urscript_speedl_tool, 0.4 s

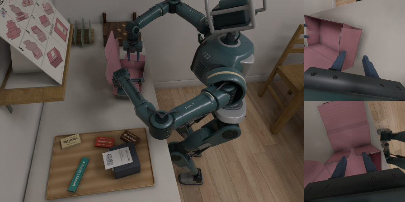R -63 871 1128, 3 100 -1, 100 -3 -8, 45. L -88 843 823, 2 89 45, -8 45 -89, 49. Base. Camera 953, 4 74 67, 100 -6 0

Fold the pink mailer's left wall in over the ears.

speedl(in_tool([0.000, 0.000, 0.000, 0.00, 0.00, 0.00]), a=5) # right
rq_move(146) # right
speedl(in_tool([0.003, -0.061, 0.097, 0.21, 0.00, 0.00]), a=5) # left
rq_move(64) # left
set_base([0.000, 0.000, 0.000])
